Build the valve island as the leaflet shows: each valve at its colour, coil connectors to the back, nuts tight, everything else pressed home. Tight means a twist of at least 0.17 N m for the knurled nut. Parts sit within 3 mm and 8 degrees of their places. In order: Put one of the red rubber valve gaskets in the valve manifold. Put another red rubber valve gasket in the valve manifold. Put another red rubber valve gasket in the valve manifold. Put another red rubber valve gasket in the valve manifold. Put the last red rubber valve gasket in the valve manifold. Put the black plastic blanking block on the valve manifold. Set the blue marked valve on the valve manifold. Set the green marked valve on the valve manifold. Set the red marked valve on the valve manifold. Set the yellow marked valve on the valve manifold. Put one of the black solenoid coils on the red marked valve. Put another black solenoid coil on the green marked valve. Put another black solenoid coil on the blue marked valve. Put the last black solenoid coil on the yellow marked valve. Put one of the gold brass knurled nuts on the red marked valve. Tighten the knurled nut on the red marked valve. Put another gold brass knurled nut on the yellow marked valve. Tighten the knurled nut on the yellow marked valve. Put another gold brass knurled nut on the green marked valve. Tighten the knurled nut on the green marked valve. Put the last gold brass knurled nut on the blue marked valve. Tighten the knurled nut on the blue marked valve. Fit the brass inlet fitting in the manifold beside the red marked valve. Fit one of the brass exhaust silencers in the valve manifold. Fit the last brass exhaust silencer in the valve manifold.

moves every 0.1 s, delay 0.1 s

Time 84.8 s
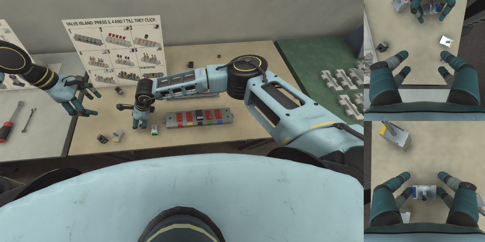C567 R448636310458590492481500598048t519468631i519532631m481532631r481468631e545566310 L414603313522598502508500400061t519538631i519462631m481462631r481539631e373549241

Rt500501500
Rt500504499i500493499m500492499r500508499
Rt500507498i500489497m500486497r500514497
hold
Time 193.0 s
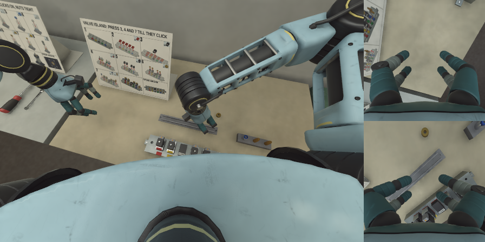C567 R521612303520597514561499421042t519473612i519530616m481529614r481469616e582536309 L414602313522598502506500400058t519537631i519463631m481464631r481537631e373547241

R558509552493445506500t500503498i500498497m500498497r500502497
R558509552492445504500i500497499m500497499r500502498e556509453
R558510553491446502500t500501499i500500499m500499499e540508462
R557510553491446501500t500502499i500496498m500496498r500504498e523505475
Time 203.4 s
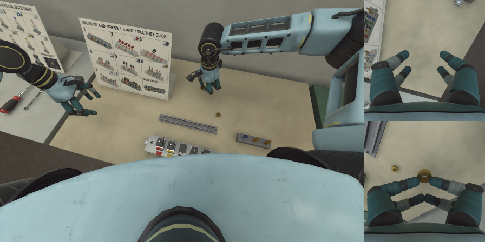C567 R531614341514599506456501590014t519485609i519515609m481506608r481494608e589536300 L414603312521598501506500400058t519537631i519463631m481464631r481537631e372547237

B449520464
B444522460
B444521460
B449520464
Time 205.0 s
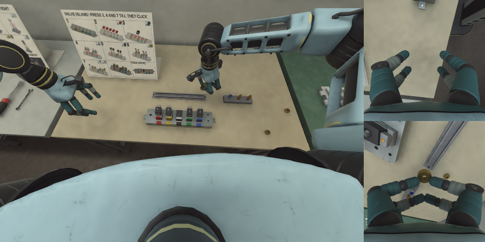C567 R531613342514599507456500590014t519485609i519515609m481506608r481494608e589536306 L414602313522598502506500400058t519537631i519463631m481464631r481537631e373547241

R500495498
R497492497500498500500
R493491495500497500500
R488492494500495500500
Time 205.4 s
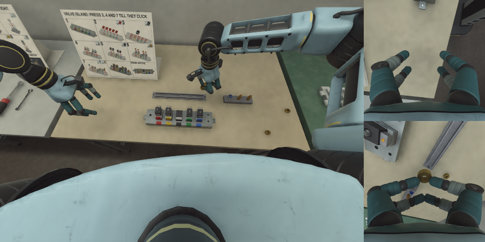C567 R531612341514599507456500590014t519485609i519515609m481506608r481494608e589536306 L414602313522598502506500400058t519537631i519463631m481464631r481537631e373547241

R482493492500493500500
R477495490500490500500
R472497488500488500500
R467499486500487501500
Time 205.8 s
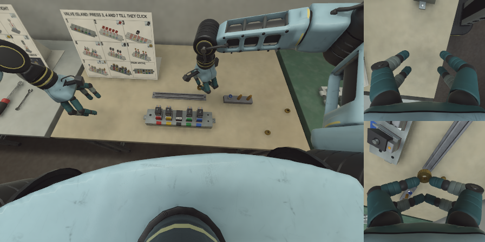C567 R525610339514599508449500586014t519485609i519515609m481506608r481494608e585535307 L414602313522598501506500400058t519537631i519463631m481464631r481537631e373547241

R463500485500485501500
R460501484500484501500
R459501483500483500500
R458501482500483500500
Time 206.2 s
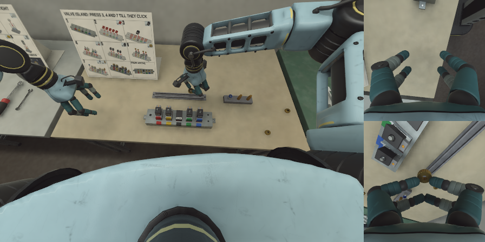C567 R515610336513599510437500578014t519485609i519515609m481506608r481494608e579535310 L414602313522598501506500400058t519537631i519463631m481464631r481537631e373547241

R458501482500483501500
R458501482500483501500
R458501483500483501500t500501500i500495497e466500503
R458501482500483501500
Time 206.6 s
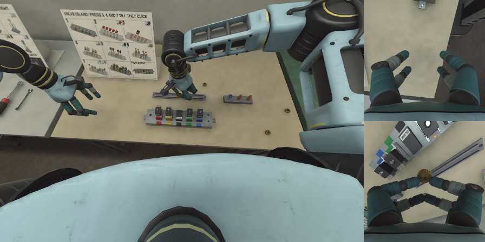C567 R501610331511599512424501565014t519485609i519515609m481506608r481494608e568536312 L414602313522598501506500400058t519537631i519463631m481464631r481537631e373547241

R458501483500483501500t500502499r500502498
R460501483500483501500t500503498i500495497m500497498r500503498
R463502484500484501500i500495496r500504497
R469505486500487500500t500504497i500494496m500496497
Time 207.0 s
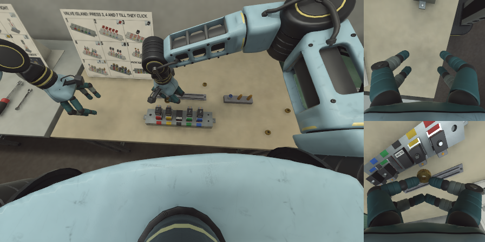C567 R486611325508599514412500548014t519485610i519515609m481506608r481494608e554536312 L414602313522598501506500400058t519537631i519463631m481464631r481537631e373547241

R474508488500489500500i500495496
R482511491500492501500t500503499i500497498m500498499r500501499
R489513494500495501500
R496512497
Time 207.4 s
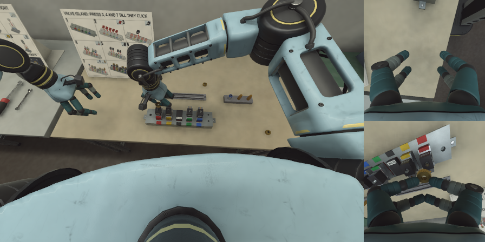C567 R478613322507599514408501538014t519485609i519515609m481506608r481494608e549538312 L414602313522598502506500400058t519537631i519463631m481464631r481537631e373547241

R499509499
R501505499
hold
hold
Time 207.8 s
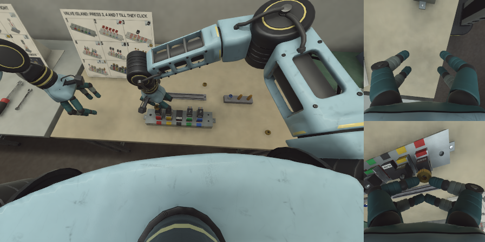C567 R477616322506599514407500536014t519485610i519515609m481506608r481493608e547540312 L414602313522598502506500400058t519537631i519463631m481464631r481537631e373547241

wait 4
R501500499
R500502499
R500504499
R500505499
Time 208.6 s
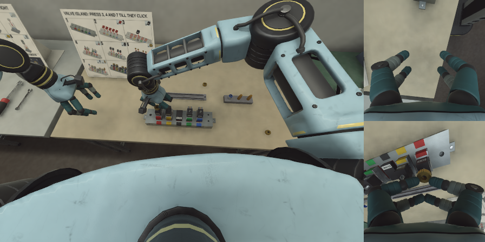C567 R477617322506599514407500536014t519485610i519515609m481506608r481493608e547540312 L414602313522598502506500400058t519537631i519463631m481464631r481537631e373547241

R501505499
R501506499
R501505499
R501505499t500503498
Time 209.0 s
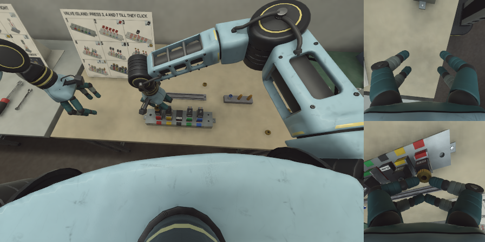C567 R477619322506599514407500536014t519485610i519515608m481506608r481493608e547541312 L414602313522598502506500400058t519537631i519463631m481464631r481537631e373547241

Ri500497499r500503499
Rt500504498i500496499m500496498r500504498
R501503499t500504497i500495498m500496497r500504497
Rt500505497m500495497r500505497
Ri500494498m500495496r500505496
Rt500506497i500493498m500494496r500506496
hold
R502502499501503500500t500505497i500494498m500495497
R503502498501509499500r500505497
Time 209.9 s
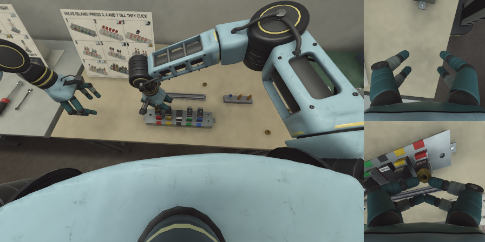C567 R476619322505599514407500536013t519485609i519514607m481506608r481494608e547542312 L414602313522598502506500400058t519537631i519463631m481464631r481537631e373547241

R505502498501519499500i500495498m500496497r500504497
R507502496500531499500
R508502495500542500500 L501499499
R509502493500549500500t500504498i500496499
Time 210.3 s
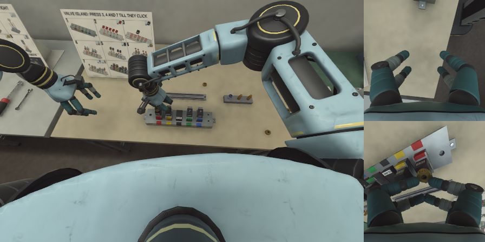C567 R477619322508599513414500551013t519485609i519514607m481506608r481494608e546542312 L414602313522598502506500400058t519537631i519463631m481464631r481537631e373547241

R508502491500553500500
R507502490500554499500m500496498
R506502490500555499500
R504502489500555499500
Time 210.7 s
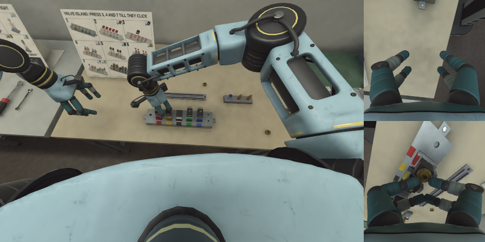C567 R480619319513599506458500591013t519485609i519514607m481506608r481494608e546543312 L414602313522598502506500400058t519537631i519463631m481464631r481537631e373547241

R503502489500555499500
R501502488500555499500e499502500
R500502489500555499500e498501500 Le500499501
R498502489500555499500e500501500
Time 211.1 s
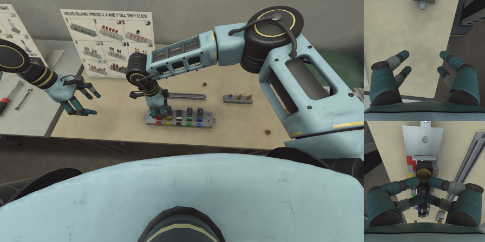C567 R480620316515599497516500599013t519485609i519514607m481506609r481494608e546544312 L414602313522598502506500400058t519537631i519463631m481464631r481537631e373547241

R497502489500555500500e499501500
R495502490499555500500i500497500m500497498r500503498
R494502491499555500500
R493502492499555500500
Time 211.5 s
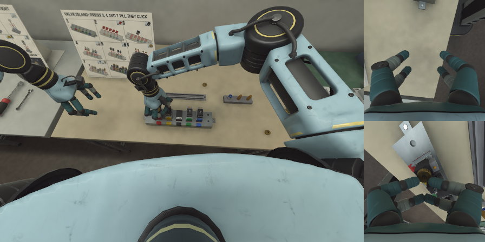C567 R479619313511599491563500578013t519485609i519514607m481506609r481494608e546543312 L414602313522598502506500400058t519537631i519463631m481464631r481537631e373547241

R492502494499555500500
R491502495499555500500
R491502497499555500500
R491502498499554500500
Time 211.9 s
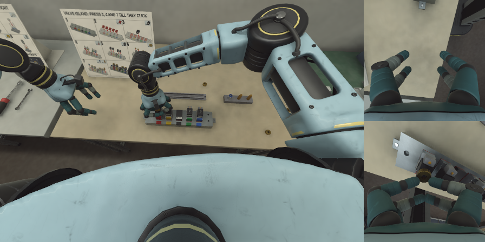C567 R476619311504599486595500530013t519485609i519514607m481506609r481494608e547543313 L414602313522598502506500400058t519537631i519463631m481464631r481537631e373547241

R491502500499554500500
R491502501499555500500
R491502503499555501500
R492502504499555501500
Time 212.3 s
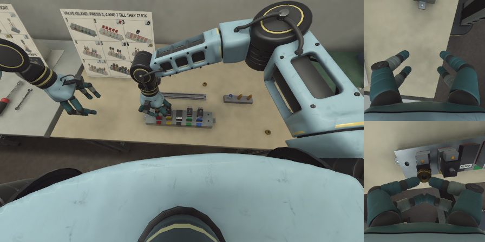C567 R472619311495599486594500465013t519485609i519514607m481506609r481494608e548541313 L414602313522598502506500400058t519537631i519463631m481464631r481537631e373547241

R493502506499555501500
R493502507499555501500
R495502508500555501500
R496502509500555501500e495488498
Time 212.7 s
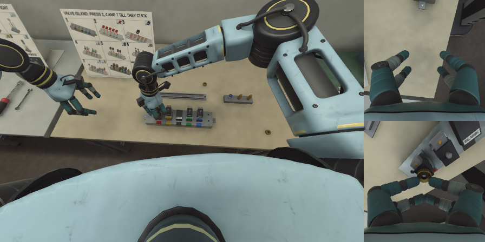C567 R470619313488599491564500423013t519485609i519514607m481506609r481494608e549539313 L414602313522598502506500400058t519537631i519463631m481464631r481537631e373547241

R497502509500555501500e494485497
R499502510499555501500
R501502510500554501500
R502502509500552501500
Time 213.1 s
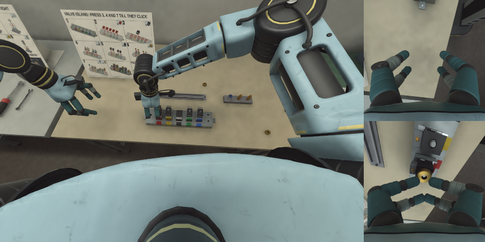C567 R469620316485599500503501400013t519485609i519514607m481506609r481494608e547534311 L414602313522598501506500400058t519537631i519463631m481464631r481537631e373547241

R503502508500545500500
R503502506500535500500
R503502503500523500500
hold
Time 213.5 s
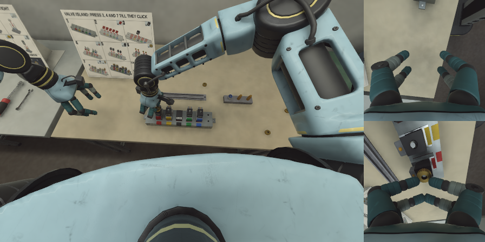C567 R469620319486599506461500408013t519485609i519514607m481506609r481494608e546532311 L414603313522598501506500400058t519537631i519463631m481464631r481537631e373547241

hold
hold
hold
hold
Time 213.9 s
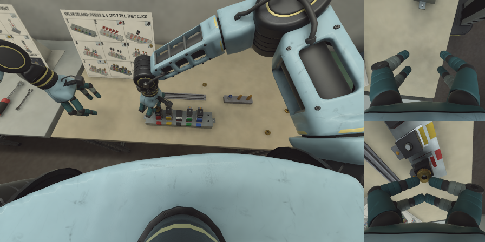C567 R469620319487599508452500412013t519485609i519514607m481506609r481493609e545531310 L414602313522598502506500400058t519537631i519463631m481464631r481537631e373547241

R501501499t500502499i500498500m500499499r500501499
Rt500501500i500501500m500500501r500500499
R501500499t500498500i500502500m500502500r500498500
R501500499500499501500t500495500i500505500m500504500r500496500
R501500498500493501500t500490500i500510501m500514499r500486500
R502501496500483501500t500492500i500506501m500514500
R501501492500466500500t500498500i500503501
R501501490501450500500i500500501
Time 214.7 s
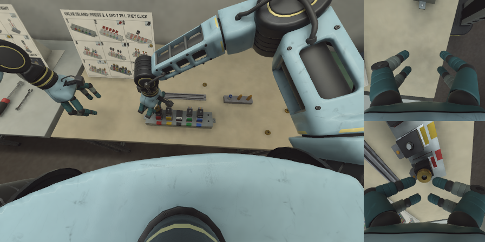C567 R469620319486599507457500410028t519477609i519522608m481516609r481483609e546532310 L414602313522598502506500400058t519537631i519463631m481464631r481537631e373547241

R501500488501437500500r500498500
R502500487500429500500
R504500487500425500500
R507500488500424500500
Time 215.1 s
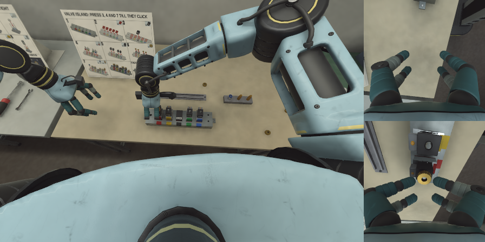C567 R469620315485599498516501401027t519478609i519522609m481522609r481479609e548536312 L414602313522598502506500400058t519537631i519463631m481464631r481537631e373547241

R509499489500424501500
R512499490500423500500
R513499493500423500500
R514500495500423500500
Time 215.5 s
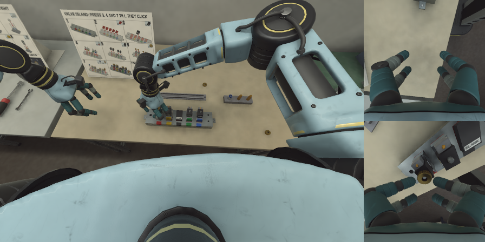C567 R472620312491599488583500444027t519478609i519522609m481522609r481479609e549542313 L414602313522598502506500400058t519537631i519463631m481464631r481537631e373547241

R514500499500424500500
R514500501500424500500e493504499
R513500504500424500500e491501498 Le500500501
R512500506500423500500
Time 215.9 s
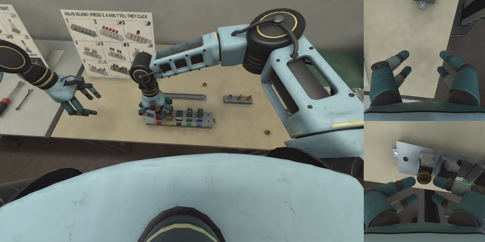C567 R476620311503599485597500524027t519478609i519522609m481522609r481479609e548545313 L414603313522598502506500400058t519537631i519463631m481464631r481537631e373547241

R510500508500423500500
R508499510500423500500
R506499512500424499500
R504499512500424499500
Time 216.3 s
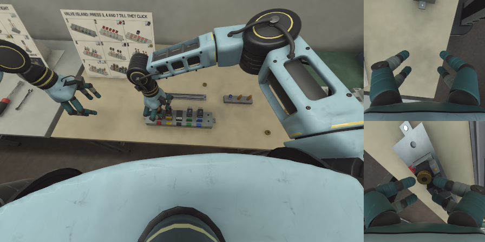C567 R479620314513599492548501588027t519478609i519522609m481522609r481479609e546544312 L414602313522598502506500400058t519537631i519463631m481464631r481537631e373547241

R501499512501424500500
R498499512500424500500
R495499510500426500500
R494500508500431500500
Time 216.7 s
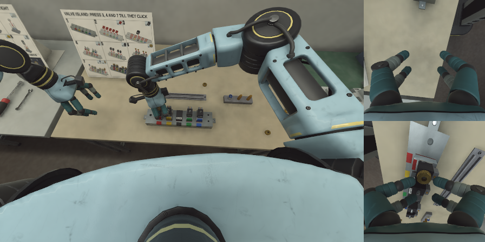C567 R480620319514599506458500591027t519478609i519522609m481522609r481479609e545543312 L414602313522598502506500400058t519537631i519463631m481464631r481537631e373547241

R494500506501445500500
R496500503501460500500
R498499501501477500500
hold
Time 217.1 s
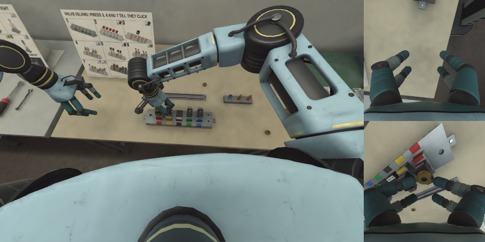C567 R478620321509599513417500556027t519478609i519522609m481522609r481479609e546543312 L414602313522598502506500400058t519537631i519463631m481464631r481537631e373547241

R500499499500496500500
hold
R501500499
hold
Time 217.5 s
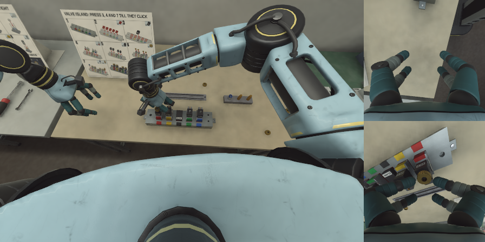C567 R477620321508599514412500547027t519478609i519522609m481522609r481479609e546543312 L414602313522598502506500400058t519537631i519463631m481464631r481537631e373547241

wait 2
Rt500505500i500495500m500495500r500505500
hold
Rt500505500m500495500r500505500
Rt500505500i500495500m500495500r500505500
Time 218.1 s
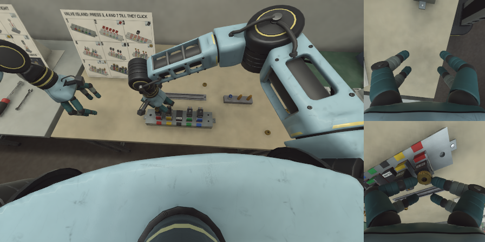C567 R477620321508599514412500547019t519482609i519518609m481518609r481482609e546543312 L414602313522598502506500400058t519537631i519463631m481464631r481537631e373547241

Rt500500499i500495500m500495500r500505500
Ri500501500m500495500r500505500
Rt500499499i500501500m500495500r500505500
Rm500495500r500505500
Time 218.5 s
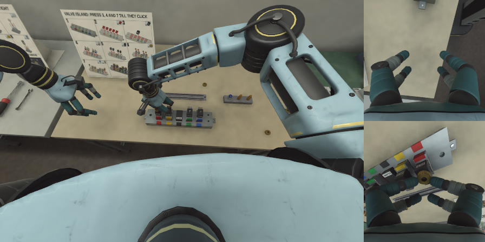C567 R477620321508599514412500547017t519483609i519516609m481513609r481488609e546543312 L414602313522598502506500400058t519537631i519463631m481464631r481537631e373547241

Rm500495500r500505500
Rm500495500r500505500
Rm500495500r500505500
Rt500501500i500498499m500499499r500501499
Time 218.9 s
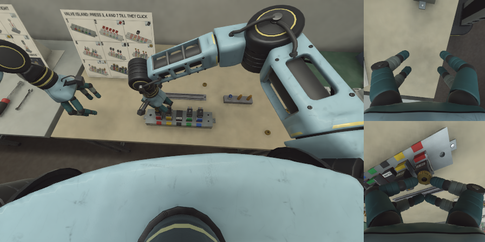C567 R477620321508599514412500547018t519483609i519517609m481507609r481493609e546543312 L414602313522598502506500400058t519537631i519463631m481464631r481537631e373547241

Rt500502499i500495498m500498497r500502497
hold
Rt500503499m500497498r500503498
R501501499
hold
Ri500497498m500497498
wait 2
R502502499500507500500
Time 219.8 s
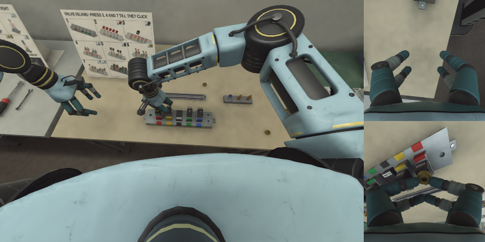C567 R477620321508599514412500547014t519485608i519515608m481506608r481494608e546543312 L414602313522598502506500400058t519537631i519463631m481464631r481537631e373547241

R504502498500516500500
R506502497500532500500e496499499
R507501495500546500500
R508501492500558500500
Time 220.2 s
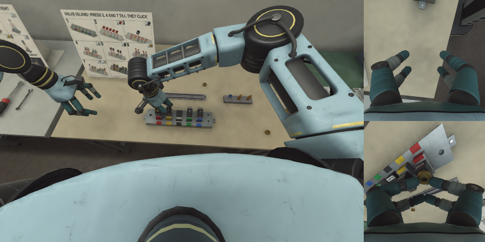C567 R478620320511599511427500569014t519485608i519515608m481506608r481494608e546543312 L414602313522598502506500400058t519537631i519463631m481464631r481537631e373547241

R507501490501564500500i500496499r500503498
R506502489500567500500
R504502488500568500500t500502499i500495498m500496497
R502502488500569500500r500504498
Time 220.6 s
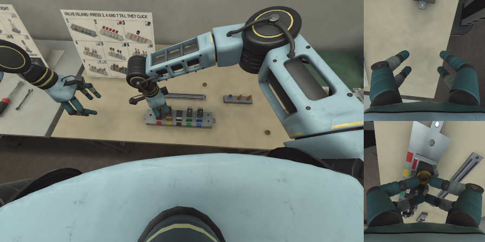C567 R480620317515599501488500599014t519485608i519515608m481506608r481494608e545544312 L414602313522598502506500400058t519537631i519463631m481464631r481537631e373547241

R500502488500569499500m500496498
R497502488500569499500i500496498
R496501489500569499500
R494501490499569500500e503501501
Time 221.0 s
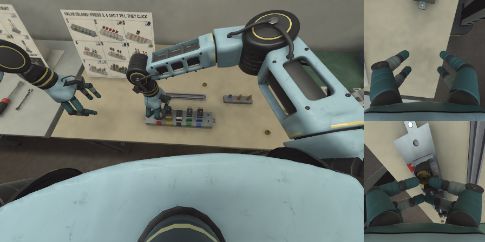C567 R479620314513599492550500586014t519485608i519514608m481506608r481494608e546545312 L414602313522598502506500400058t519537631i519463631m481464631r481537631e373547241

R492501492499569500500e504500501
R491501494499569500500e504499501
R490502496500569500500e504499501
R489502498500569500500e505496501 Le500502501
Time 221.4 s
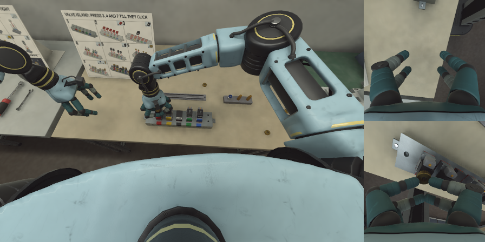C567 R476621311504599485595500530014t519485608i519514608m481506609r481494608e547545313 L414603313522598502506500400058t519537631i519463631m481464631r481537631e373547241

R489502500500569500500
R490501502499569500500
R490501504499569501500
R492501506499569501500
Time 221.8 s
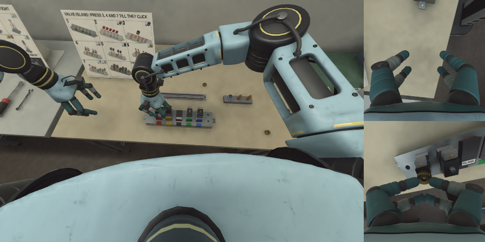C567 R472621312494599487591500458014t519485608i519515608m481506609r481494608e549543313 L414603313522598502506500400058t519537631i519463631m481464631r481537631e373547241

R493501508500569501500
R495501509499569501500
R496501510500569501500
R499501511499569501500e493483496
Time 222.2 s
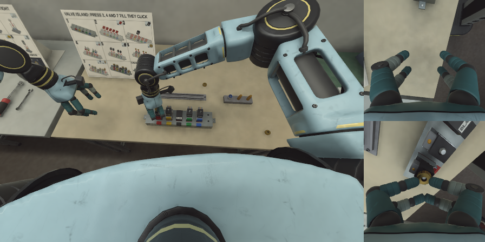C567 R470621315485599496529501404014t519485608i519515608m481506609r481494608e549539312 L414603313522598502506500400058t519537631i519463631m481464631r481537631e373547241

R501501511500568501500
R503501511500566501500
R505501510500562500500
R505501507500551500500
